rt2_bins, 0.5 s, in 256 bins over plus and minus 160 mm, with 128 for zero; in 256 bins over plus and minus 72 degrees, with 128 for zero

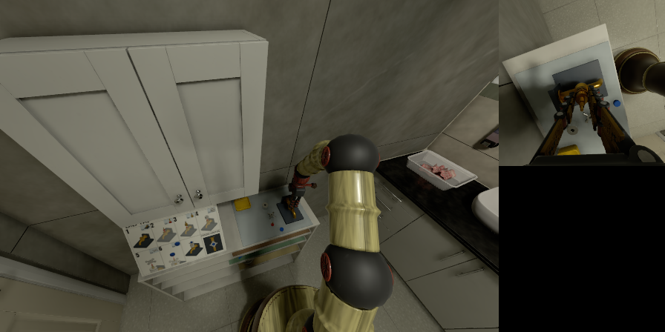R 602 -76 118, 0 0 -100, -100 0 0, 26. Camera 60 191 964, 71 -1 -70, -2 -100 0

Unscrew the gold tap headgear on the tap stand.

0 128 128 128 128 128 228 255
